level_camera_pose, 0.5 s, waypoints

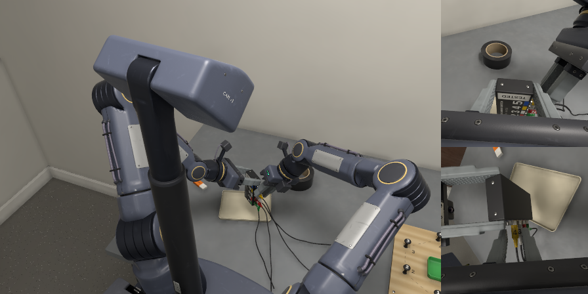R 87 884 856, -56 82 13, 80 50 33, 22. L 58 856 903, 78 52 33, 42 -6 -90, 55. Base. Camera 1030, -3 63 78, 100 5 0
R522721464444582513580550533022 L514714476578552533542494410055 B500500500

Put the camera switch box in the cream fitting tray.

R532713459453587517586539533031 L515714476578553533542494410045
